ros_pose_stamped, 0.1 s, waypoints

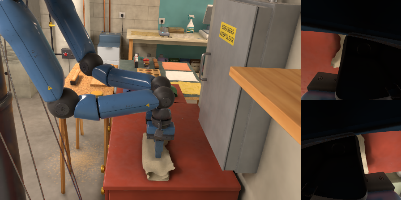R 522 -150 955, -1 0 -100, 100 1 -1, 0. L 523 -44 955, 0 0 -100, -100 1 0, 0. Base. Camera 417 -979 1530, 7 91 -40, 100 -5 6
right_pose: {position: {x: 0.5222, y: -0.1502, z: 0.9553}, orientation: {x: -0.705, y: -0.709, z: 0.001, w: 0.004}}
right_gripper: {position: 0.0000}
left_pose: {position: {x: 0.5231, y: -0.0436, z: 0.9553}, orientation: {x: 0.704, y: -0.710, z: 0.000, w: 0.001}}
left_gripper: {position: 0.0000}
base: {forward: 0.0000, left: 0.0000, turn_left: 0.000}

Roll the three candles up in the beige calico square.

right_pose: {position: {x: 0.5151, y: -0.1502, z: 0.9529}, orientation: {x: -0.705, y: -0.709, z: 0.002, w: 0.005}}
left_pose: {position: {x: 0.5153, y: -0.0436, z: 0.9539}, orientation: {x: 0.704, y: -0.710, z: -0.003, w: 0.000}}
base: {forward: 0.0003, left: -0.0003, turn_left: 0.000}
